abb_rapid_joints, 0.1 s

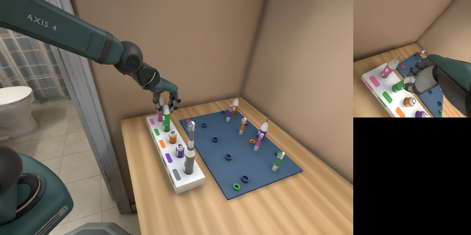R joints 26 -2 125 20 1, 482 -186 134, 2 0 -100, 90 -44 2, 18, tips 16 29 124, 21 62 125, 4 61 125. Torso joints 516. Base. Camera 53 -459 485, 70 38 -61, 49 -87 2
MoveAbsJ [25.8,-2.0,124.7,19.5,0.7], vmax, fine, tool0;
g_MoveTo 18.2;
Set_thumb [15.6,28.8,124.5];
Set_index [21.2,62.5,125.3];
Set_middle [3.6,61.4,125.5];
Set_torso [516.4];
Set_base [0.0,0.0,0.0];

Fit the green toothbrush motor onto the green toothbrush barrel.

MoveAbsJ [25.8,-1.9,125.1,19.0,0.7], vmax, fine, tool0;
g_MoveTo 3.5;
Set_thumb [16.1,33.1,123.5];
Set_index [20.9,59.3,124.5];
Set_middle [3.8,61.0,124.7];
